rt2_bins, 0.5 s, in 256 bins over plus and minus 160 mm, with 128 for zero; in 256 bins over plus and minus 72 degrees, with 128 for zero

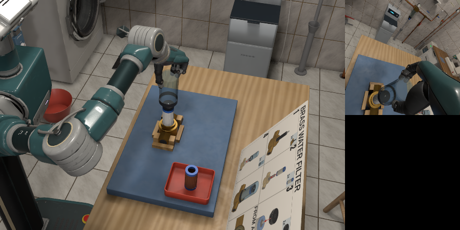R 488 94 264, 0 0 -100, 50 86 1, 49, tips 15 14 124, 24 78 125, 7 79 125, -10 43 56, -22 42 51. Camera 628 -849 1061, -9 70 -70, 99 15 1

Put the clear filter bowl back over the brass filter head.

0 128 127 112 128 128 128 164 128 128 128 128 128 128 128 128 128 128 128 128 128 128 128
